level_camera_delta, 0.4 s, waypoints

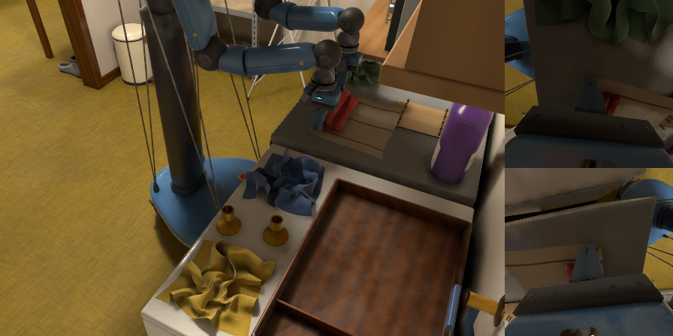R 192 728 994, 0 100 0, -89 0 45, 2. L 296 732 1218, 0 100 0, 89 0 -46, 2. Base. Camera 1610, 0 67 74, 100 0 0

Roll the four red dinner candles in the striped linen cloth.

R496482502500500500501 L499485500500500500501 B500500500
